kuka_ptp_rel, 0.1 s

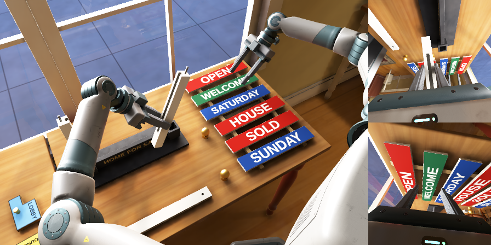R joints 37 68 -41 74 111 -71 -78, 594 -522 67, 23 57 -79, -93 38 0, 74. L joints 75 17 -73 78 -72 81 122, 607 -68 196, -31 -54 -78, 90 -44 -6, 30. Torso joints 718. Base. Camera 179 340 951, 39 -47 -79, -78 -63 -2

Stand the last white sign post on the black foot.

L: PTP_REL {A1 -1.82, A2 -1.47, A3 1.96, A4 -3.06, A5 1.81, A6 -1.49, A7 -3.37}
L: GRIP(0.0)
